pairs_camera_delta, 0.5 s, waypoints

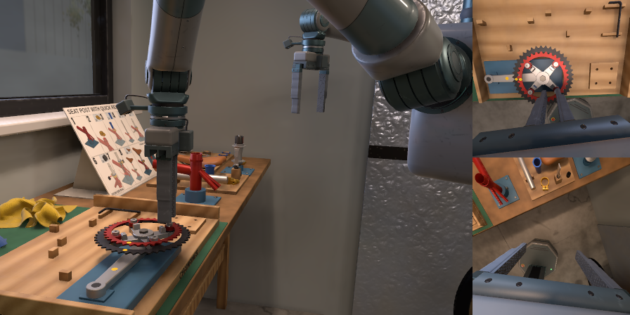R 222 -149 1243, -4 98 18, 68 -11 73, 128. L -130 105 763, -4 98 18, 9 -18 98, 22. Camera 1158, 4 -98 -18

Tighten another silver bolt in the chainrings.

R: position x=+0 y=+0 z=+0 rotation rx=-0.1 ry=+0.0 rz=+0.0 | L: position x=+3 y=+3 z=+16 rotation rx=+3.1 ry=-71.5 rz=-13.2
